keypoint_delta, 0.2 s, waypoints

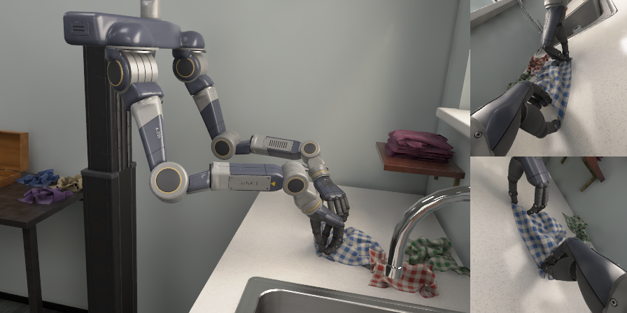R 260 511 1023, 2 100 -4, 92 0 40, 0, tips 13 45 124, 22 50 125, 2 50 126, -12 47 121, -28 49 109. L 312 512 1198, 9 98 -16, -35 18 92, 38, tips 15 -21 124, 21 -73 125, 4 -74 125, -12 -74 122, -28 -76 109. Base. Camera 1442, 1 25 97, 100 -5 0

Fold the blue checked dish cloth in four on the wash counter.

R501500500t507539477i496477489m504487493r500500500l500500500 L499507491496498530491506506t499510501i500500500m500500500r500501500l500501500 B500500500
